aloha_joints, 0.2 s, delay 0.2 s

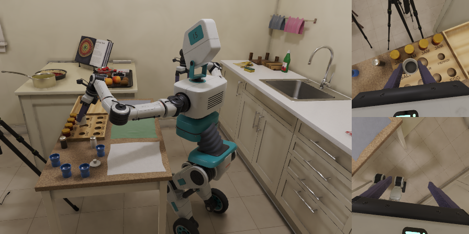R joints 98 56 -66 116 -71 115 -114, 362 -250 140, 0 0 -100, 0 -100 0, 128. L joints 112 79 -95 98 -106 91 54, 494 530 110, 36 27 -89, 60 -80 -1, 51. Torso joints 205. Base. Camera -699 1171 744, 56 -71 -44, -77 -63 4
[1.951, 1.376, -1.654, 1.718, -1.842, 1.583, 0.936, 0.40, 1.714, 0.975, -1.144, 2.032, -1.231, 2.013, -1.990, 1.00, 0.205, 0.000, 0.000, 0.000]

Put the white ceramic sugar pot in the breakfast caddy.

[1.907, 1.250, -1.689, 1.645, -1.842, 1.498, 0.979, 0.37, 1.714, 0.975, -1.144, 2.032, -1.230, 2.013, -1.990, 1.00, 0.205, 0.000, 0.000, 0.000]
